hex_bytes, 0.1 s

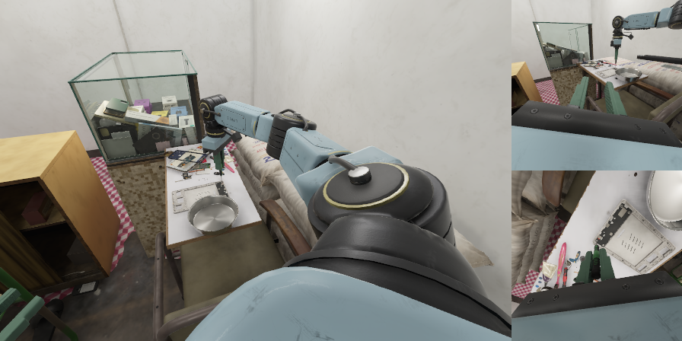R -128 431 661, -1 100 0, -37 0 -93, 12. L -363 362 165, 18 0 98, 95 26 -18, 30. Camera 1235, 0 57 82, 100 0 0

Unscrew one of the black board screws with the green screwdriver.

7FF7FF7F4800800800FF1800800800800800800B91
